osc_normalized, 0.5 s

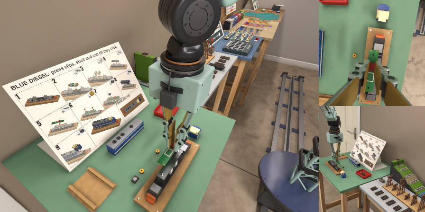R 717 -622 107, -1 0 -100, 0 100 0, 13. Camera 1024 -483 505, -66 -42 -62, -54 84 1

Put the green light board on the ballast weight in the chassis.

[0.113, 0.068, -0.042, -0.008, -0.005, -0.001, 0.90]
